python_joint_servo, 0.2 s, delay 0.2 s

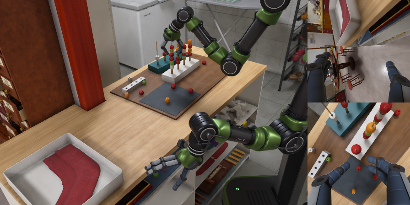R joints 28 18 120 10 -99 151, 514 -457 202, -1 -20 -98, -100 -3 2, 41, tips 0 -29 145, 12 28 146, -12 28 146. L joints 15 5 113 0 -104 0, 593 352 102, 78 20 -60, -58 -15 -80, 126, tips 0 75 145, 12 -74 147, -12 -74 147. Torso joints 636. Base. Camera 581 1011 861, 3 -83 -56, -100 0 -6
right.servo_j([0.487, 0.322, 2.088, 0.179, -1.722, 2.641])
right.gripper.move(0.041)
right.move_thumb(0.000, -0.029, 0.145)
right.move_index(0.012, 0.028, 0.146)
right.move_middle(-0.012, 0.028, 0.146)
left.servo_j([0.255, 0.085, 1.970, 0.004, -1.820, -0.003])
left.gripper.move(0.126)
left.move_thumb(0.000, 0.075, 0.145)
left.move_index(0.012, -0.074, 0.147)
left.move_middle(-0.012, -0.074, 0.147)
torso.move(0.636)
base.move(0.000, 0.000, 0.000)

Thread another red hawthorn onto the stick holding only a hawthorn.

right.servo_j([0.348, 0.131, 2.036, 0.091, -1.474, 2.714])
right.move_thumb(0.000, -0.030, 0.145)
left.servo_j([0.255, 0.085, 1.969, 0.004, -1.819, -0.003])
